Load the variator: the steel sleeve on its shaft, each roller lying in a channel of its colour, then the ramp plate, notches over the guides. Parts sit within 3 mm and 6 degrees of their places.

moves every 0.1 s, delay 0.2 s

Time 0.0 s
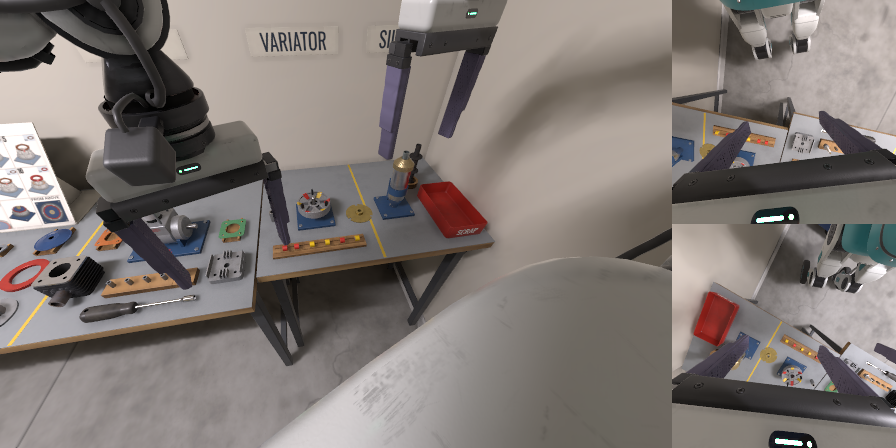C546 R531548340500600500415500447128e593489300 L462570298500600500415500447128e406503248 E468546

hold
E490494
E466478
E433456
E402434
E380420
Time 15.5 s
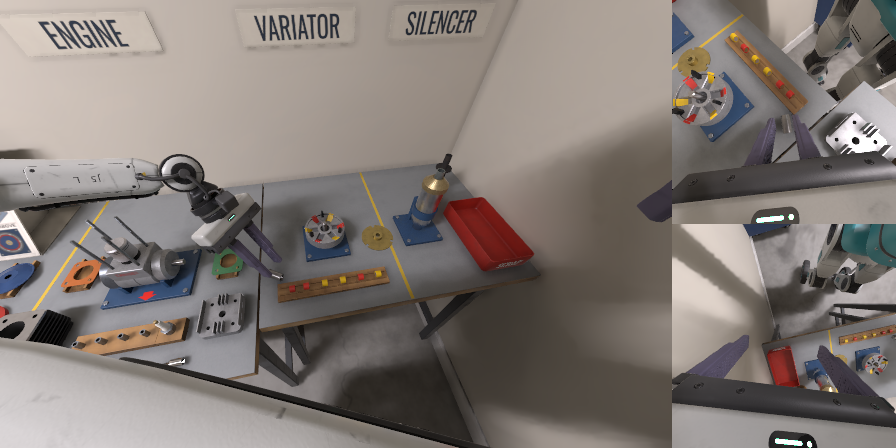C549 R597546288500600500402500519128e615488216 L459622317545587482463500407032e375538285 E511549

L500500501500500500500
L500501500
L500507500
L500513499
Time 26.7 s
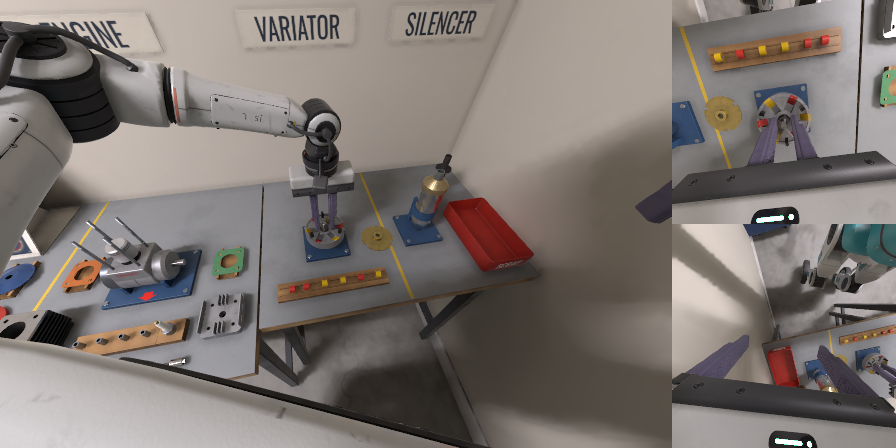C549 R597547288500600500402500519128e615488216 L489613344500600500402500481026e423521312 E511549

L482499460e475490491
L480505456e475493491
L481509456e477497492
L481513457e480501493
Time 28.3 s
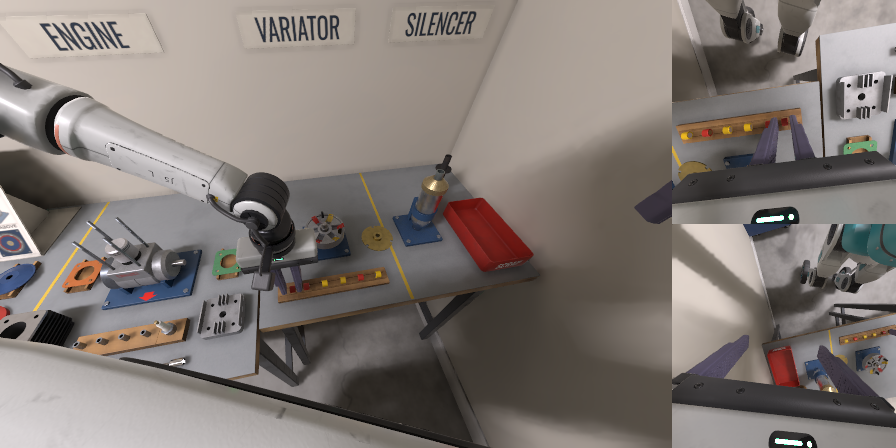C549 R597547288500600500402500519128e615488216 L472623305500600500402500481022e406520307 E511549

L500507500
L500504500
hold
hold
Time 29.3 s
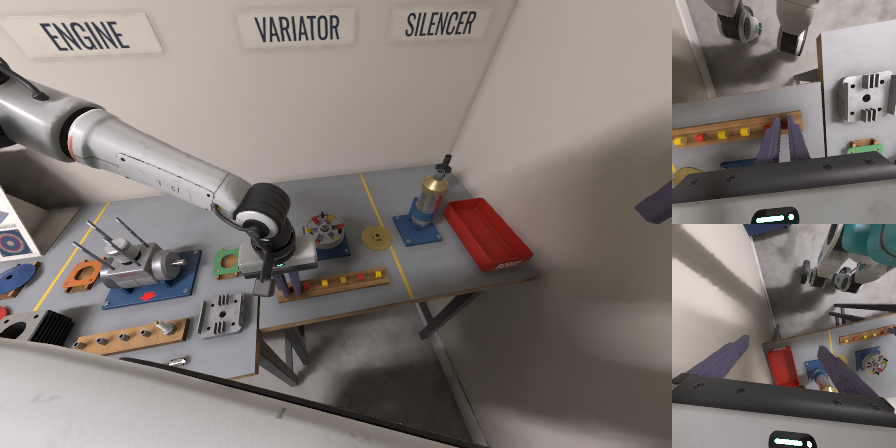C549 R597547288500600500402500519128e615488216 L472627305500600500402500482012e406522308 E511549

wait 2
L500491500
L500482502500499500500
L504476512500494500500
L508475524500489500500
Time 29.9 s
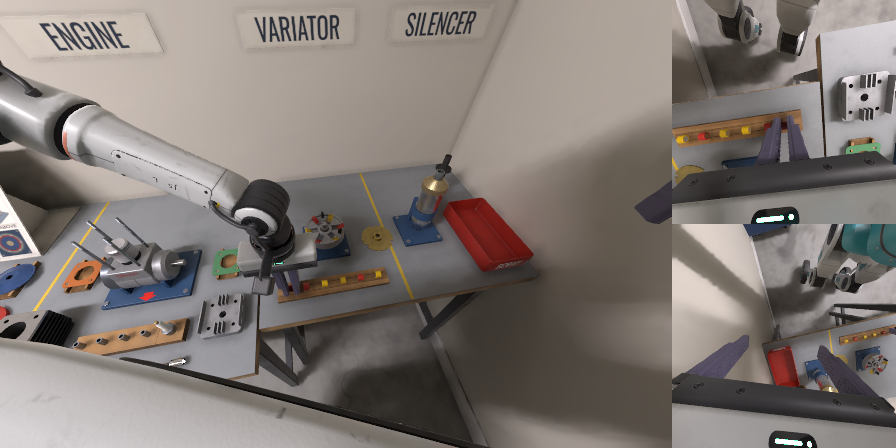C549 R597547288500600500402500519128e615488216 L472624305500600500402500482012e406521307 E511549

L512475535500487500500e508488500
L515477542500486500500e512489502
L516479546500486500500
L516482547500486500500
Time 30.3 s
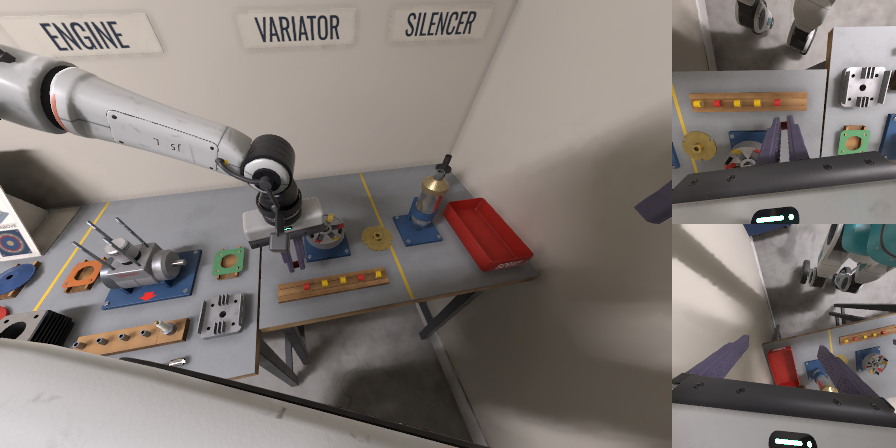C549 R597547288500600500402500519128e615488216 L475613317500600500406500466012e407517306 E511549

L517490548501486500500
L517497548501487500500
L514503541501487499500
L510507530501487499500
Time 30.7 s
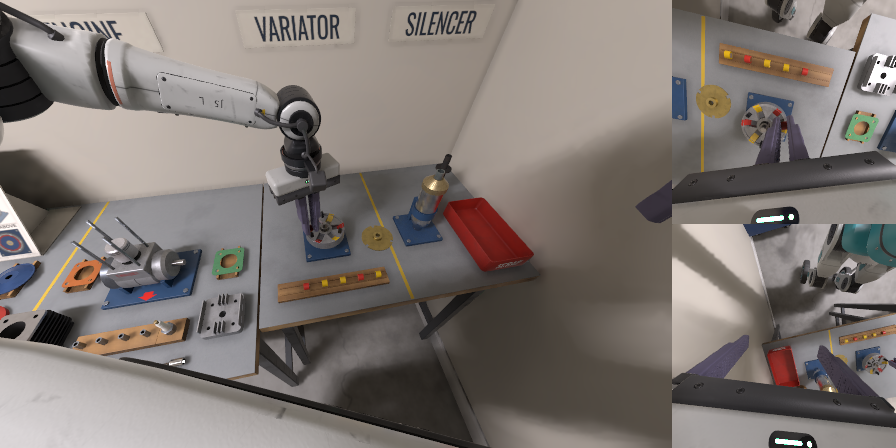C549 R597546288500600501402500519128e615488216 L484607340499600499417499445012e419517311 E511549

L505511516501492500500e512504503
L501511506
L500507501
L499503500501500500500
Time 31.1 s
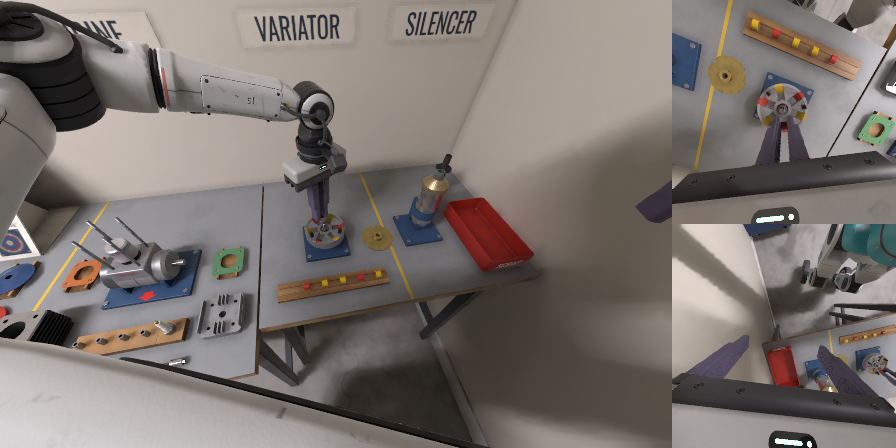C549 R597546288500600500402500519128e615488216 L486610348500600499424499435012e424520312 E511549

hold
hold
L500504500
L500509500
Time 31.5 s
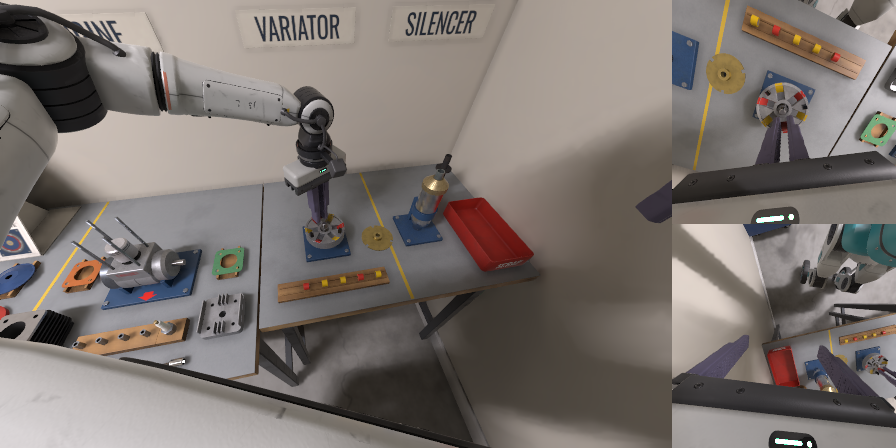C549 R597546288500600500402500519128e615488216 L486611349500600500424500435012e425520312 E511549

L500510500
L500507500500499500510
L500503500500499500504
L500501500
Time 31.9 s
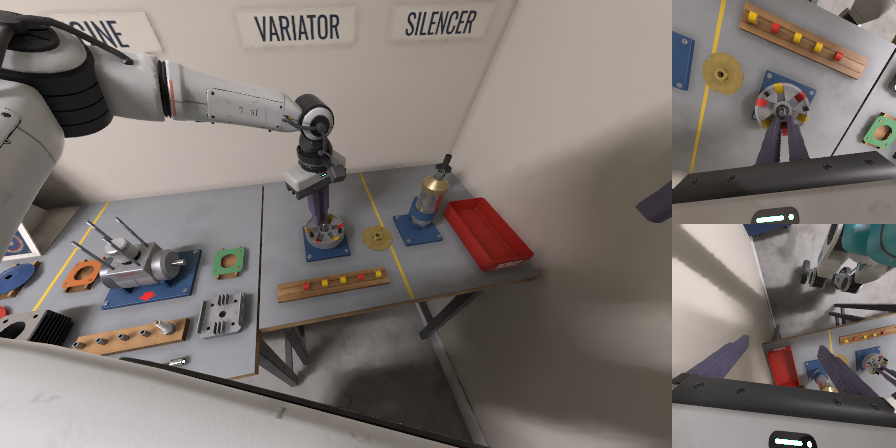C549 R597546288500600500402500519128e615488216 L486614348500600500424500435012e425522313 E511549

hold
hold
hold
hold
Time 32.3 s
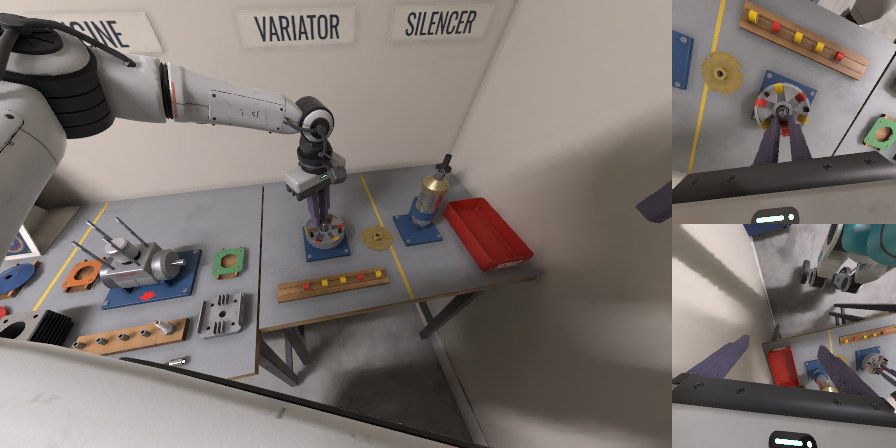C549 R597546288500600500402500519128e615488216 L486615348500600500425500434016e425522313 E511549

hold
L500491500
L500483498500501500507
L498484489500506500500
L495490478500511500500
L493497468500513500500
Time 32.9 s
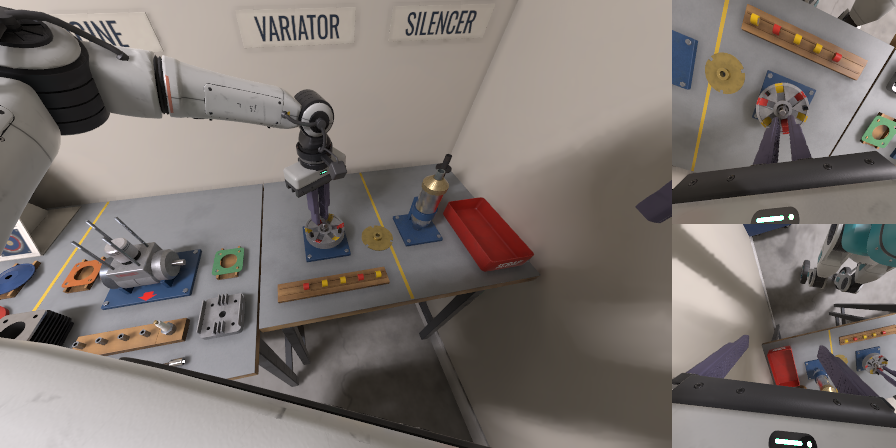C549 R597546288500600500402500519128e615488216 L486611348500600500424500435016e424520312 E511549

L493502461500514500500
L492506458499513500500e485494494
L492508458499513500500
L492513459499513500500
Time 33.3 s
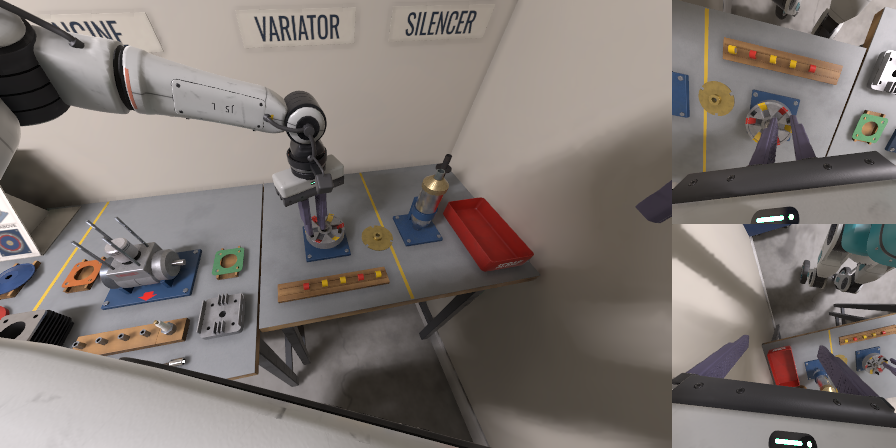C549 R597546288500600500402500519128e615488216 L484609335500600501413500450023e417517310 E511549

L492517462499513500500
L493519469499513501500
L496519477500513501500
L498516487500508500500
